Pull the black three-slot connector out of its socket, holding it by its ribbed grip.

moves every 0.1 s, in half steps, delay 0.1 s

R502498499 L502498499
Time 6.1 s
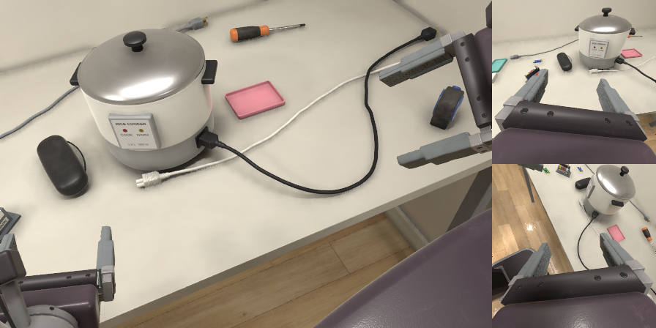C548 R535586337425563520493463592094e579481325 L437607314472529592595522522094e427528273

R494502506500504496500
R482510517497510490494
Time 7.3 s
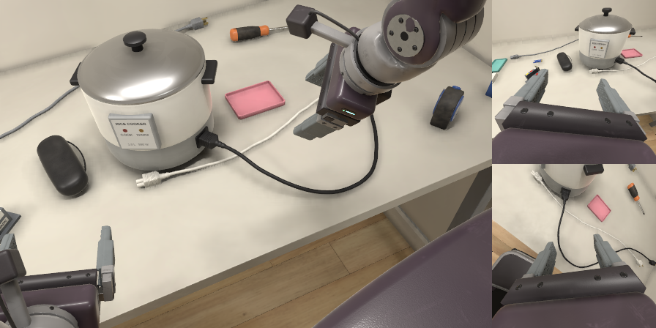C548 R513601361466581548528460587072e546486321 L436607314472529591595522522094e428528273

R434552550482526489500
R430556547474518499496
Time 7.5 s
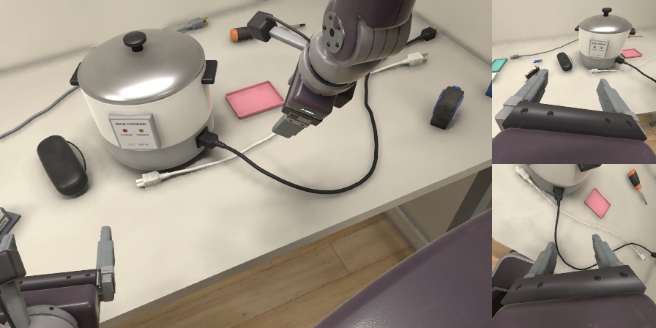C548 R507606367477585548535462585068e537490324 L436607314472529592595522522094e428528273

R441546538474510508500
R463530524484504512500
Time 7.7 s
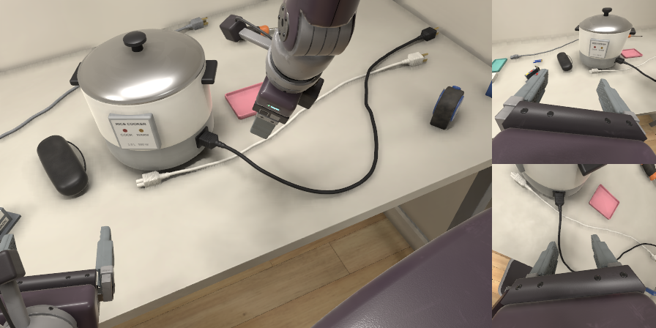C548 R499612372479589540540470587064e531495329 L436607314472529592595522522094e428528273

R476518514491500512500
R479514512491500512500
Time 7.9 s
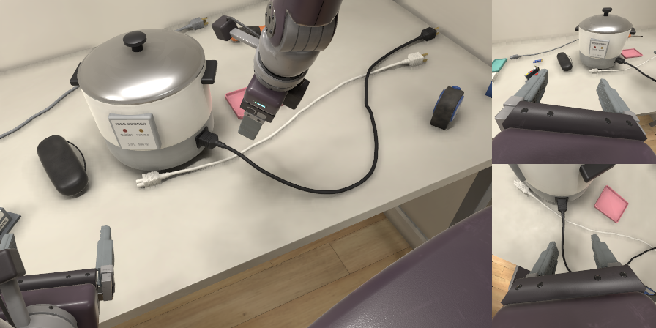C548 R495615374476590536542476587064e530500332 L436607314472529592595522522094e428528273

R477514516491500512500
R479516516493502511496
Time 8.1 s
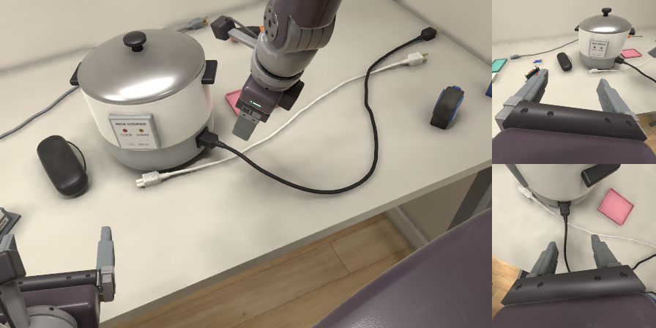C548 R493617375472590533543481588064e532503332 L437607314472529592595522522094e427528273

R478522517494502517500
R471526517493502525500
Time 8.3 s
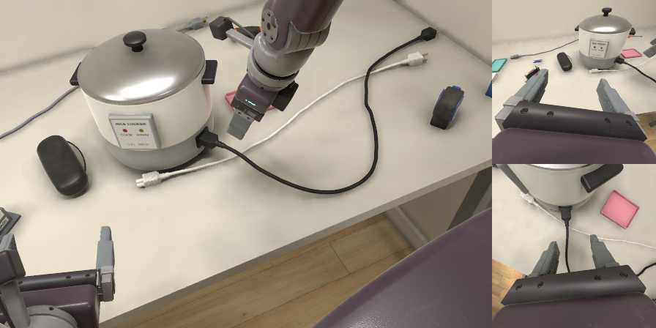C548 R490619377469590531545485588060e535509330 L436607314472529592595522522094e428528273

R465528515495502531496
R461532520498504533500
